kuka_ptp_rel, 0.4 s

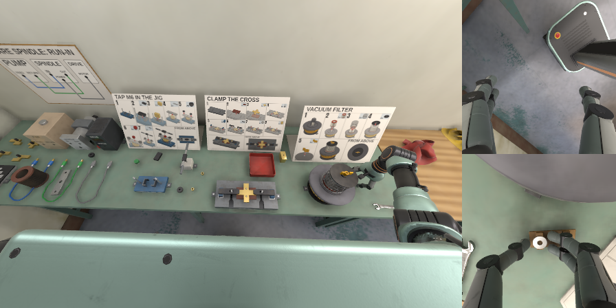R joints 20 43 50 41 -79 -54, 442 -611 883, 0 0 -100, 88 47 0, 27, tips 0 -22 145, 12 21 146, -12 22 146. L joints -58 32 123 18 -62 69, 109 330 832, 0 0 -100, -64 -77 0, 126, tips 0 75 145, 12 -74 147, -12 -74 147. Torso joints 861. Base. Camera 121 1 1609, 54 2 -84, 3 -100 0

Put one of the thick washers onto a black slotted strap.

R: PTP_REL {A1 0.24, A2 -0.14, A3 -0.59, A4 -0.15, A5 0.29, A6 -0.30}
R: GRIP(19.4)
R: SET_thumb({thumb_x 0.0, thumb_y 4.3, thumb_z -0.1})
R: SET_index({index_x 0.0, index_y -4.3, index_z -0.1})
R: SET_middle({middle_x 0.0, middle_y -4.3, middle_z -0.1})
